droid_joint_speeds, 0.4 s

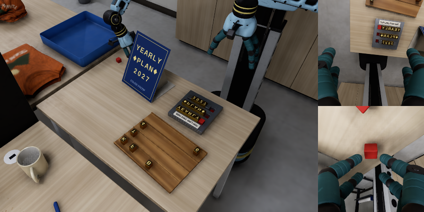R joints 59 75 -101 69 -61 67 -52, 331 -476 40, -22 36 -91, -85 -53 0, 28, tips 18 -22 131, 19 22 131, -19 22 131, -19 -22 131. L joints 93 16 -78 77 -90 103 -29, 511 38 361, 0 0 -100, 0 -100 0, 112, tips 19 66 131, 19 -66 131, -19 -66 131, -19 66 131. Torso joints 746. Base. Camera 1166 187 836, -56 -36 -75, -53 85 0

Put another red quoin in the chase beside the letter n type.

[-0.03, -0.04, -0.01, -0.06, 0.04, 0.00, -0.06, 0.86, 0.000, 0.021, 0.000, 0.000, -0.015, 0.000, 0.000, -0.015, 0.000, 0.000, 0.020, 0.000, 0.00, 0.00, 0.00, 0.00, 0.00, 0.00, 0.00, 0.00, 0.000, 0.000, 0.000, 0.000, 0.000, 0.000, 0.000, 0.000, 0.000, 0.000, 0.000, 0.000, 0.000, 0.000, 0.000, 0.000]
